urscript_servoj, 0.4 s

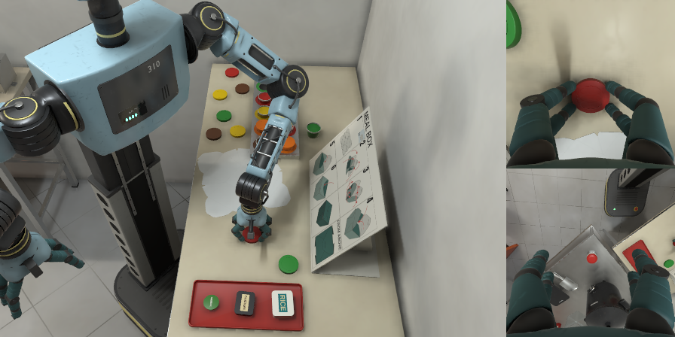R joints 85 114 -72 139 101 -97 -64, 269 -394 372, 0 0 -100, 0 100 0, 112, tips 19 -66 131, 19 66 131, -19 66 131, -19 -66 131. L joints 47 35 -95 98 48 -68 113, 345 109 16, 0 0 -100, -77 -64 0, 39, tips 19 28 131, 19 -28 131, -19 -30 131, -19 30 131. Torso joints 896. Base. Camera 805 -406 1134, -43 48 -76, 75 66 0
servoj([1.4839, 1.9911, -1.2625, 2.4214, 1.7659, -1.6946, -1.1230]) # right
rq_move(0) # right
set_thumb([0.019, -0.066, 0.131]) # right
set_index([0.019, 0.066, 0.131]) # right
set_middle([-0.019, 0.066, 0.131]) # right
set_ring([-0.019, -0.066, 0.131]) # right
servoj([0.8199, 0.6033, -1.6654, 1.7066, 0.8372, -1.1821, 1.9732]) # left
rq_move(165) # left
set_thumb([0.019, 0.028, 0.131]) # left
set_index([0.019, -0.028, 0.131]) # left
set_middle([-0.019, -0.030, 0.131]) # left
set_ring([-0.019, 0.030, 0.131]) # left
set_torso([0.896])
set_base([0.000, 0.000, 0.0000])

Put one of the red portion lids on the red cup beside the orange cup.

servoj([1.4854, 1.9910, -1.2597, 2.4217, 1.7686, -1.6977, -1.1223]) # right
servoj([0.8815, 0.6916, -1.6500, 1.8756, 0.8780, -1.2642, 2.0054]) # left
rq_move(198) # left
set_thumb([0.019, 0.025, 0.130]) # left
set_index([0.019, -0.022, 0.129]) # left
set_middle([-0.019, -0.023, 0.129]) # left
set_ring([-0.019, 0.023, 0.130]) # left
set_torso([0.895])
set_base([0.000, 0.000, -0.0001])
